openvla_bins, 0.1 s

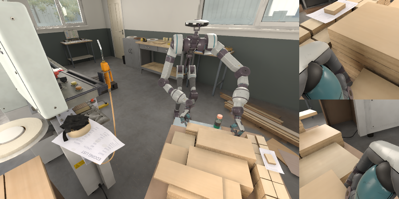R 416 280 1518, 24 96 -14, -95 20 -25, 0, tips 30 55 100, 25 69 156, 8 55 93. L 834 357 1361, -44 82 37, -50 -56 66, 0, tips 30 -55 100, 23 -76 157, 9 -55 93. Base. Camera 1461, -3 -85 -52

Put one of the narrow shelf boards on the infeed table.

128 114 122 128 128 128 0 128 128 128 128 128 128 128 128 128 128 114 122 128 128 128 0 128 128 128 128 130 127 128 128 128 128 128 128
